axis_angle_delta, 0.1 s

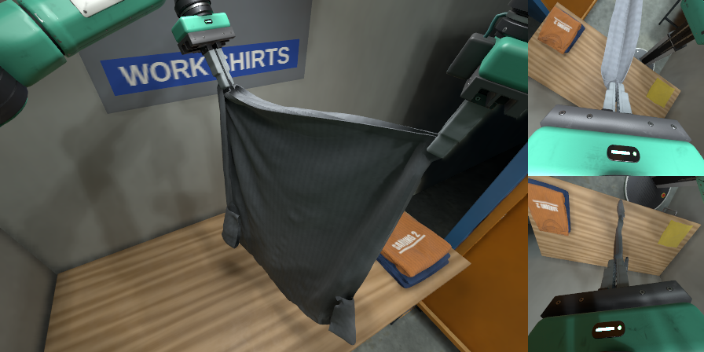R 406 -212 1581, 11 14 -98, -81 59 -1, 3. L 641 108 1576, -30 -39 -87, -81 59 1, 4. Base. Head 3 40. Camera 143 2 1742, 76 4 -65, 5 -100 0

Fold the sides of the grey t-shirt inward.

right position: -0.3 0.1 0.1; rotation: -0.32 -0.95 0.03 0.1; gripper: 0.6
left position: -0.2 0.1 0.2; rotation: -0.32 -0.88 -0.35 0.2; gripper: 0.0
base: 0.0 0.0 0.0
